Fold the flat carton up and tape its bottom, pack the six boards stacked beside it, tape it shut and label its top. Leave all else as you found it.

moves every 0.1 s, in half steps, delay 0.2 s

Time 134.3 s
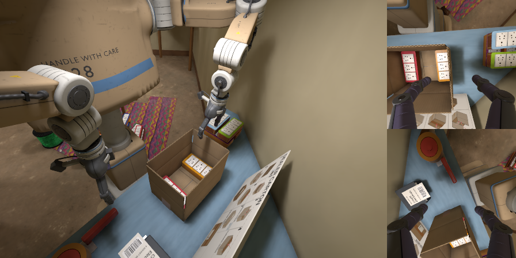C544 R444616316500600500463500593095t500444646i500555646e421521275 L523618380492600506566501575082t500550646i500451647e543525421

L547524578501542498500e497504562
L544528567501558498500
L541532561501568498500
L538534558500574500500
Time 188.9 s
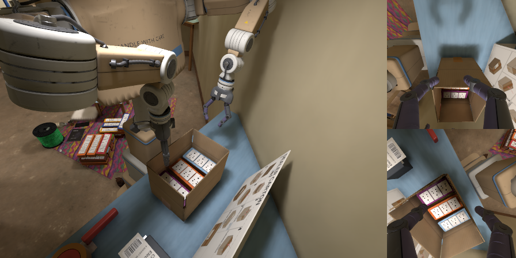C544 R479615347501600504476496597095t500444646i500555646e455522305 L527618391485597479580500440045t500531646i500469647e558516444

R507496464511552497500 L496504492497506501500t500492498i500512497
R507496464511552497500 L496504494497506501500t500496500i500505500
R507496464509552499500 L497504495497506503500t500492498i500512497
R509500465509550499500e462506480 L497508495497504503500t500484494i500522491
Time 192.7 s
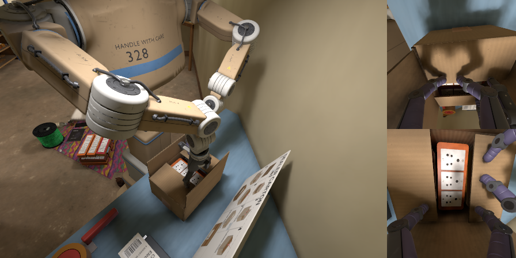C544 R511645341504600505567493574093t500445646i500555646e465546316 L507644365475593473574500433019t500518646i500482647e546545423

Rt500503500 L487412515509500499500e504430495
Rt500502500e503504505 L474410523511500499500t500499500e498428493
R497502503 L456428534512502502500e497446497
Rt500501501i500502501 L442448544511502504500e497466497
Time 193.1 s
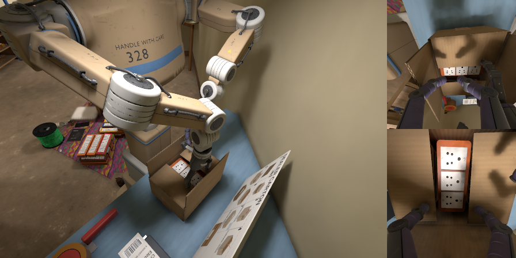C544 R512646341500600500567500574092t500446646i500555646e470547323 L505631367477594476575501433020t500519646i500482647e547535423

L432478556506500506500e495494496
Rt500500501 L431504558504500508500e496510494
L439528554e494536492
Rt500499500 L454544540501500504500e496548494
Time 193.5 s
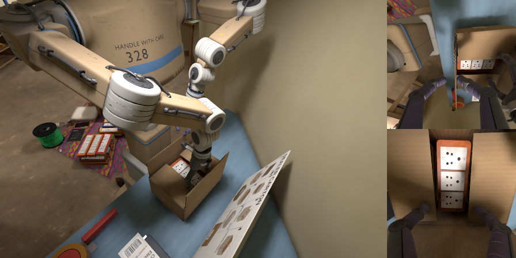C544 R512646341501600500567500574092t500446647i500555647e470547323 L491621378474595482574508433019t500518646i500482647e546527422

Rt500499499 L477546520
Ri500502500 L501538498
L522522478498500499500
Ri500503499 L538508466494500498500
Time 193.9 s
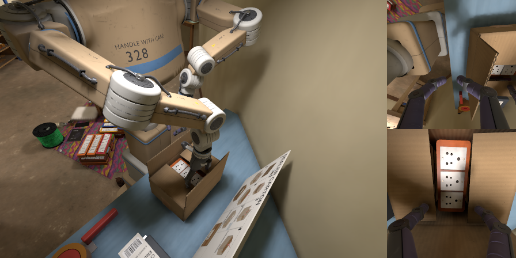C544 R512646341501600500567500574093t500445646i500555647e470547324 L484630384471594483574511433019t500518646i500482647e544535420

Rt500499500 L549506459492500498500
L552514456494500498500t500502500
Rt500498500 L549526457492498498500
L544536460490498497500t500504500
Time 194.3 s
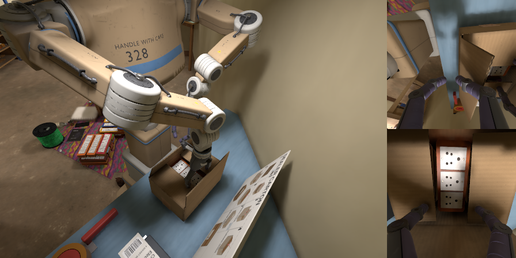C544 R512646342501600500567500574094t500445646i500556647e470547324 L492633377472594480574507433017t500516646i500482647e546538422

L534542471491500495500t500505500
L526544479493500496500t500510503
L516534488t500513505
L511522493496498499500t500515506
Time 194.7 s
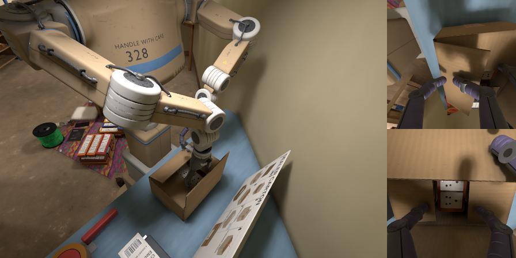C544 R512646342501600500567500574095t500444646i500556646e470547324 L500641369474593474574502433011t500510642i500482647e546543423

L505512497t500515505e497504497
Ri500501500 Lt500512504e497496495
L499502502501500498500
hold
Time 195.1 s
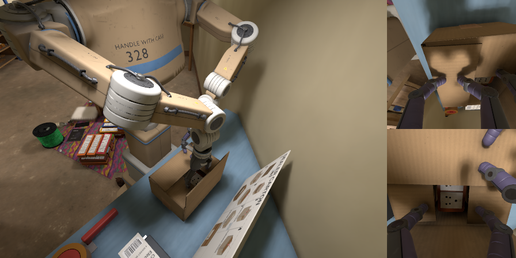C544 R512646342501600500567500574095t500444646i500556646e470547324 L502645368474593472574500433021t500520646i500482646e545546423

L499498502500500500500
Lt500506502
Rt500498500i500501501 Lt500504501
Lt500502501
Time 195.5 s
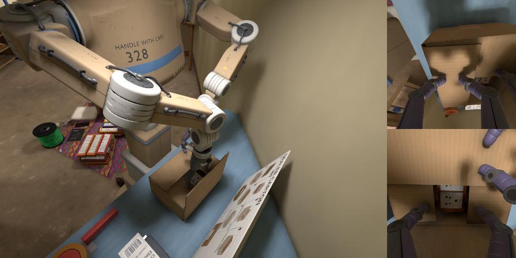C544 R512646342501600500567500574096t500444646i500556646e470547323 L502645368475593472574500433024t500523647i500482647e545545423

L497498501
Rt500499500i500501500 Lt500501500
Lt500499500
hold
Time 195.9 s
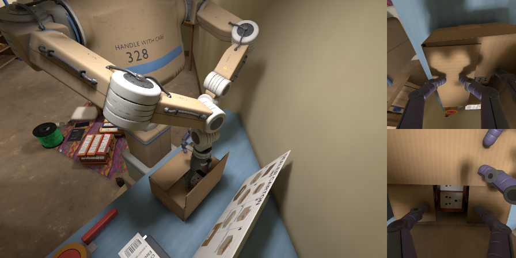C544 R512646342501600500567500574096t500443646i500556647e470547323 L502644368475593472574500433024t500523648i500482647e545545423

Rt500497500i500503500 Lt500500499i500498500
R496492501500498500500t500496500i500504500 Lt500510499i500490500
R494478498500494500500t500495500i500505500 Lt500511499
R494458498500488500500t500498500 Lt500512500
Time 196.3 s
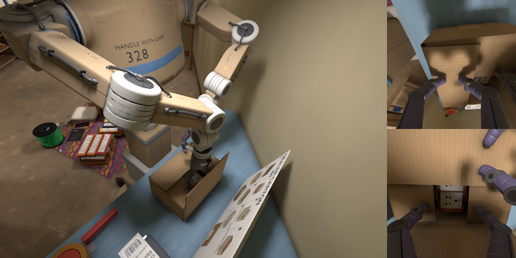C544 R512646342501600500567500574096t500443646i500556647e470547323 L502644368475593472574500433023t500522647i500482647e545545423

R492434498501480498500t500501500i500500499 Lt500508500
R490424497504468495500
R488422492504456493500
R485430487507450492500 Lt500502501
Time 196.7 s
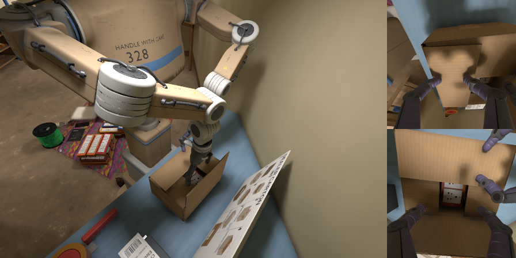C544 R511638341501600500560499580104t500440646i500560647e469541320 L502644368475593472574500433042t500531646i500473647e545545423

R485442487507448490500 Lt500501501
R488460490507456490500
R493472496506468494500 Lt500500501
R494482498503482497500e488484490 Lt500500501
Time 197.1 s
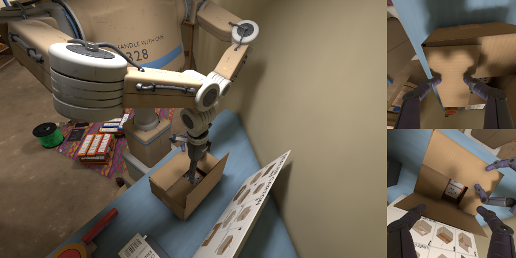C544 R509622338509599507523491597101t500441646i500559646e461530310 L502644368475593472574500433043t500532646i500472647e545545423

Re498488499 Lt500499501
hold
R499498502500500500500
Lt500499500
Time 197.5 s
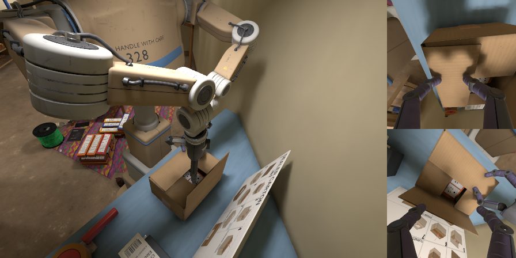C544 R508619338510599510512488599101t500441646i500559646e458527307 L502645368475593472574500433042t500531646i500472647e545545423

Lt500498500
hold
R499498502500498500500t500507500i500491500
R500498500499492496500t500512500i500487500 Lt500498500
R499496497499482491500i500487501
R501496492499468485500t500507500i500487501 Lt500497499
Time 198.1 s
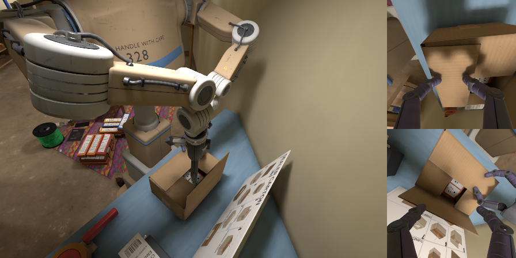C544 R508620338510599511511488599099t500442646i500558646e458527307 L502644367475593472574500433041t500530647i500472647e545545423

R503496490500454479500t500504500i500487500
R504496487500444475500t500504500i500488500
R505496485498442472500t500506500i500489500
R505500485500444473500t500508500i500495500
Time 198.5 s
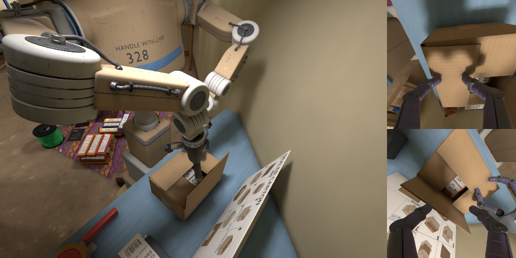C544 R509619336518598513487489598072t500453646i500541647e454526303 L502644367475593472574500433040t500529646i500472647e545545423

R506508487500446475500t500511500i500495500
R504522489501452477500t500504500i500498500
R501534492503464484500t500507499i500486497
R495544496504474489500t500505500i500499500
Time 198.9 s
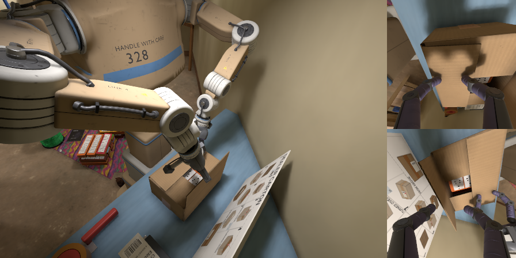C544 R511620332529593523445496583054t500462646i500532647e446528297 L502644367475593472574500433039t500528646i500472647e545545423

R487544506505482491500t500509498i500488497e494530498
R474536521504488495500t500502500i500505501 Lt500500501
R465526531503494497500
R456524538t500500501
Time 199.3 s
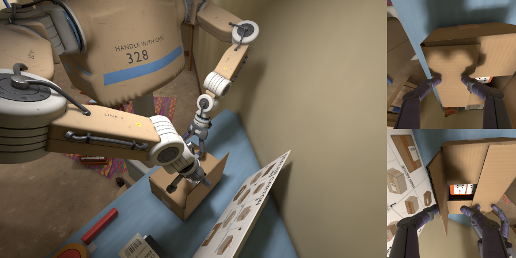C544 R510629331532589533428500569040t500469646i500525646e443535296 L502644367475593472574500433039t500528646i500472647e545545423

R450528545
R452540544t500508500 L497500503
R461548536t500509500 L498502499
R473544527501498504500t500510499i500501500 L498496493499500504500
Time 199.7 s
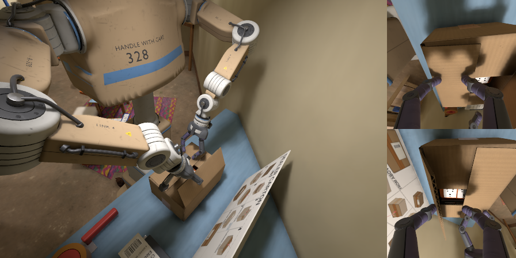C544 R503635338533588534426501567050t500463646i500529646e439539294 L502644367475593472574500433039t500528646i500472647e545545423

R481534519t500511499 L501490484496500505500t500501500
R488522513t500512498 L509488473494500506500t500502500
R493510508t500509499 L515490465492500506500
L518494464494500506500
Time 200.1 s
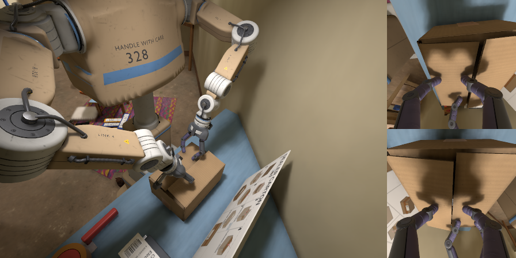C544 R497644343532588534426501567046t500467647i500530646e439546295 L503644365474592471574500433038t500527646i500472647e545545423

L519498466494500506500
Ri500502501 L514504477
Rt500502499 L508506488497500501500
Rt500501500i500503502 L503508499497500501500
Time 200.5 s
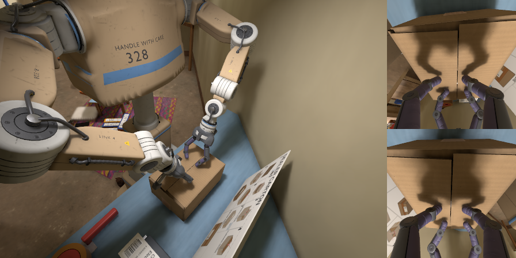C544 R497644343532588535426501567039t500473646i500529646e439547295 L506643357469589466574500433040t500529646i500472647e545547423

L499508502
Rt500499500 L501506504
Rt500498500i500505501 L499504504
Rt500497500
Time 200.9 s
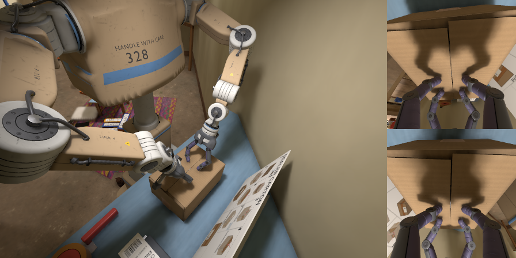C544 R497645343531588535425500567037t500474646i500528646e439547295 L508645355468588465574500433040t500528646i500472646e544549422

Rt500497500i500506501
Rt500497500
Ri500507501
R497498501t500496500i500509501
R497492491497500501500t500496500i500510501
R493482475495500503500t500497500
R489466455492498506500t500500501i500501500 L499506504
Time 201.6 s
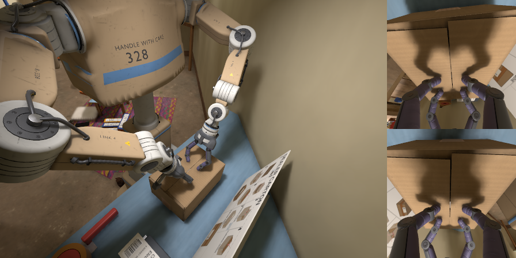C544 R497645343531588535425500567044t500469646i500530647e439547295 L508645355468588465574500433040t500528646i500472646e544549422

R482456438491496510500i500496499e491446489 Li500501501
R467458433488498511500t500501500e477450486
R447466435488498511500e457468482
R428476443488498511500i500498500e445484480 Lt500502501
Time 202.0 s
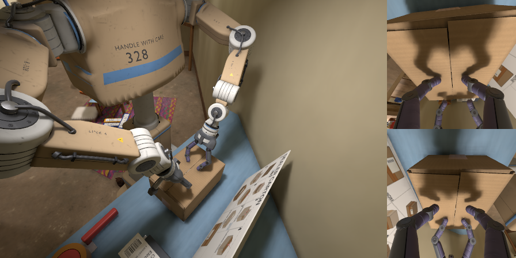C544 R494639333527591531424500565052t500467646i500536647e436539293 L508645355468588465574500433040t500528646i500471646e544549422

R413486451486500512500e438494482
R406494458486500512500e437496486
R406500459486498512500e436498490
R403510463486496512500e435508494
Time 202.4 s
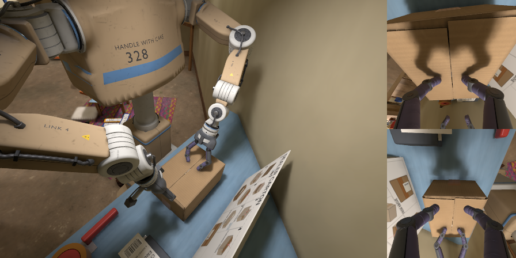C544 R479634320519596522424500565048t500468646i500532647e423534288 L508645355468588465574500433040t500528646i500472647e544549422

R402520466486494512500
R405528470486492512500e445520501 Lt500502500
R406534472486492512500e448524504
R407536475486494512500
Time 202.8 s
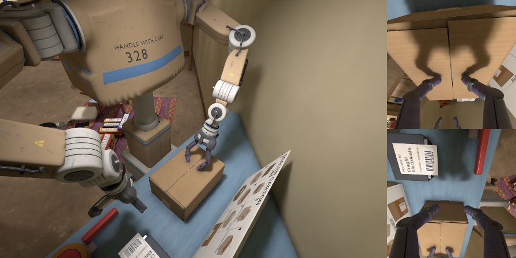C544 R457636310511599512422501563048t500468646i500532647e408535287 L508645355468588465574500433040t500528646i500472647e544549422

R409542477488494511500e447522508
R420546481491494508500e450528511
R433546485492496504500e463522511
R454536492
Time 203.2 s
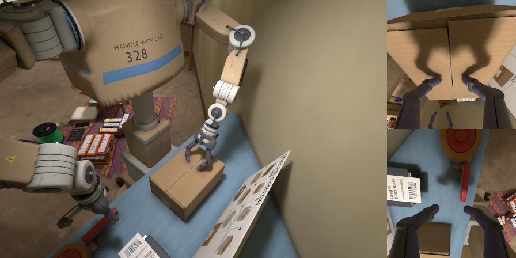C544 R437645304502600503419500559048t500468646i500532647e396540288 L507645355468588465574500433040t500529646i500472647e544549422

R475524498
R489512501 L501506504
Lt500501501
hold
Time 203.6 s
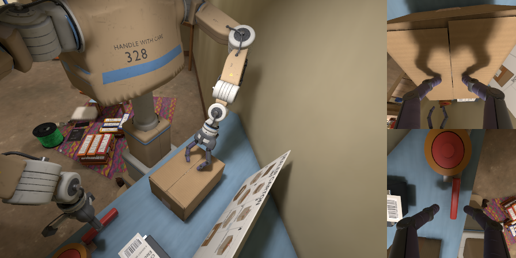C544 R426654301500600500418500557048t500468646i500532647e390544290 L507645355468588465574500433040t500529646i500472647e544549422

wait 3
R501496503
hold
hold
R501500503
R500508500500502500500 Lt500502501
R498520499
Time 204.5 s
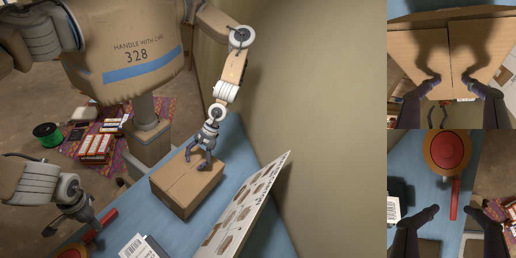C544 R426654301500600500418500557048t500468646i500532647e390544290 L508645355468588465574500433040t500528646i500472647e544549422

R498534499499502502500
R501542498499504502500e518532502
R500544500 Lt500502500
R498542499 Li500501500
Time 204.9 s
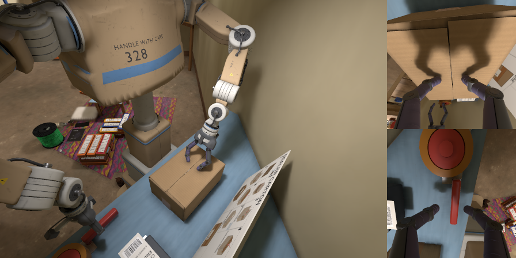C544 R426659300500600500419500558048t500468646i500532647e392547290 L508645355468588465574500433040t500528646i500472647e544549422

R499534502 L499508504
R499526504
R499518502
R501510503 Lt500502501
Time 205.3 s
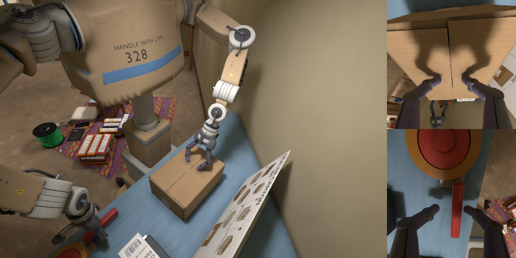C544 R426669300499600500420499559048t500468646i500532647e396553291 L508645355468588465574500433040t500528646i500472646e544549422

R501504503
hold
hold
Rt500505500i500495500 Lt500503501
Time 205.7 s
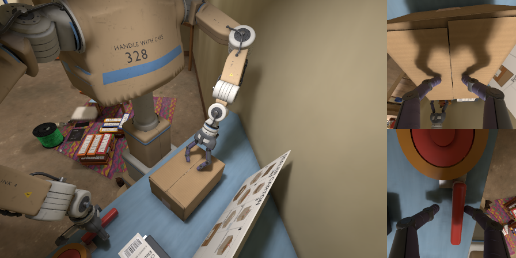C544 R426672300499600500419499559048t500468646i500532647e397555291 L508645355468588465574500433040t500528646i500472646e544549422

R497496501
Ri500495500
Rt500505500i500501500
hold
Rt500504500i500502500
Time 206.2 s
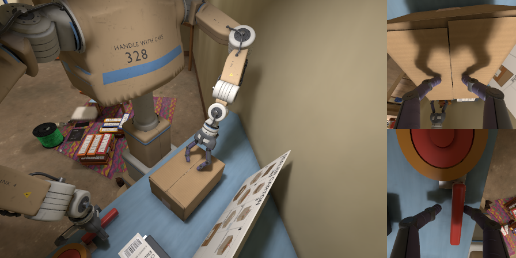C544 R426672300499600500419499559040t500472646i500529647e397555291 L508645355468588465574500433040t500528646i500472646e544549422

Rt500504500
Rt500504500
Rt500504500
Rt500504500 Li500501501
Rt500504500
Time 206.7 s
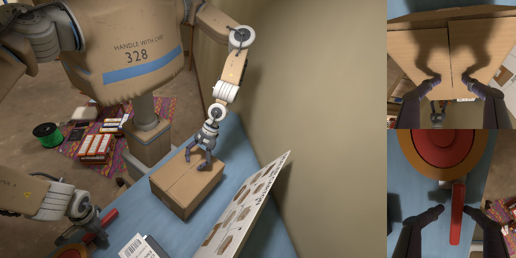C544 R426672300499600500420499559035t500478646i500530647e397555291 L508645355468588465574500433040t500528646i500472646e544549422

Rt500504500
Rt500504500
Rt500504500
Rt500504500
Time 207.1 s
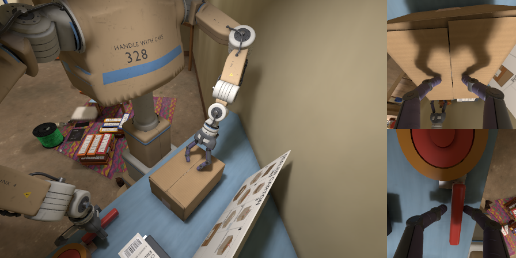C544 R426672300499600500420499559030t500484646i500530647e397555291 L508645355468588465574500433040t500528646i500472647e544549422

Rt500504500
Rt500504500
Rt500504500
Rt500504500
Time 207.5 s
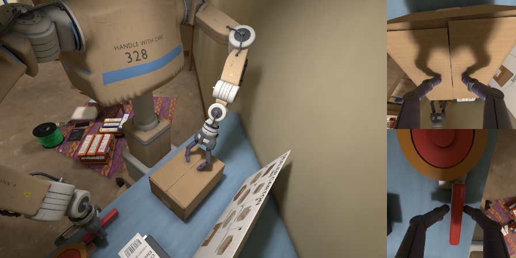C544 R426672300499600500420499559025t500489646i500530647e397555291 L508645355468588465574500433040t500528646i500472647e544549422

Rt500504500 Lt500503501
Rt500501499i500496499
Rt500509495i500483495
Rt500518489i500468488
Rt500524485i500461482
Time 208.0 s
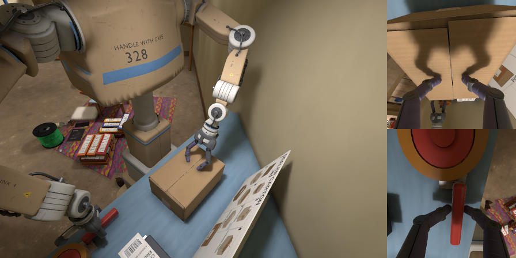C544 R426672300499600500420499559021t500493646i500530647e397555291 L508645355468588465574500433040t500528646i500472647e544549422

Ri500463483
Rt500524485i500462483
hold
R498496499
hold
R498490499496502501500
R498480499492502506500
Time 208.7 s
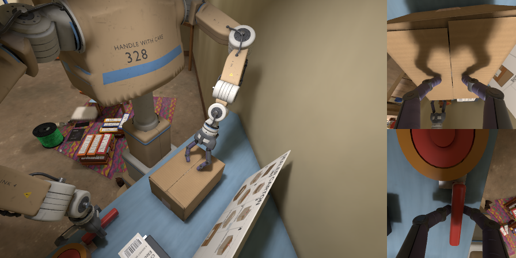C544 R426672300499600500420499559015t500494644i500526646e397555291 L508645355468588465574500433040t500529646i500472647e544549422

R495462496486500510500
R492444491481500513500
R490428484477500514500
R490414480476500515500
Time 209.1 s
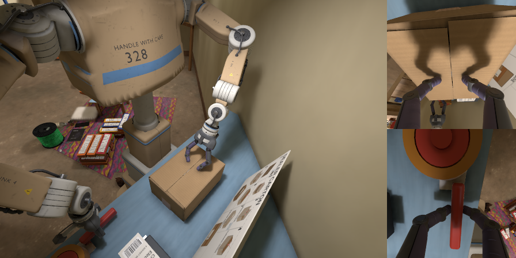C544 R425669299495600494420500560015t500494644i500526645e397554291 L508645355468588465574500433040t500528646i500472647e544549422

R490404474477500518500
R493402468480500517500e526462490
R496400467483500513500e524454491
R500400468486500510500e520444492
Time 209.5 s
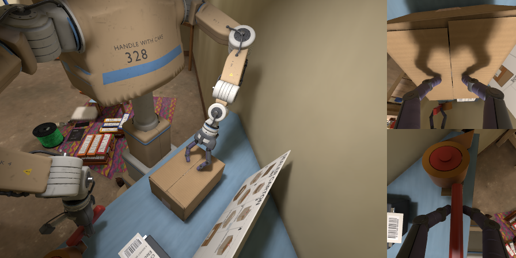C544 R422651293485596478420501560016t500494644i500526646e398547289 L508645355468588465574500433040t500529646i500472647e544549422

R507400471491502508500e517434493
R516402476e520422498 Le494506498
R526402483499502502500e520414502
R534404492503502499500e516418509
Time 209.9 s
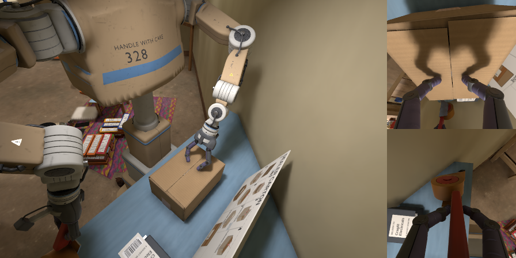C544 R422630286479593470420501560016t500494644i500526646e401535287 L508645355468588465574500433040t500528646i500472647e544549422

R543416503506510496500e518432510
R550432514509522492500e524446510
R559450525510536488500e537450510
R561468534511544487500e539464510 Li500500501
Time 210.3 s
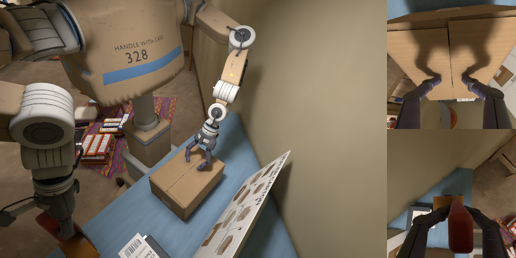C544 R430611283479594472422501563016t500494644i500526646e403518288 L508645355468588465574500433040t500529646i500472647e544549422

R561476538511550485500e534482507 Lt500503500i500499500
R562482541510556482500e528490505 Li500499500
R559486540507558483500 Li500499500
R553488538502558486500 Li500500501
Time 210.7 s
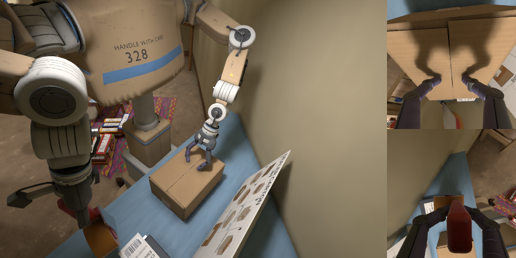C544 R443603290482597486446502584015t500494644i500526646e410510290 L508645355468588465574500433040t500529646i500472647e544549422

R552490535498560487500 Lt500502501
R547494532495560488500 Lt500497500i500506499
R545494531495560490500 Lt500493499i500511498
R544494533495560490500
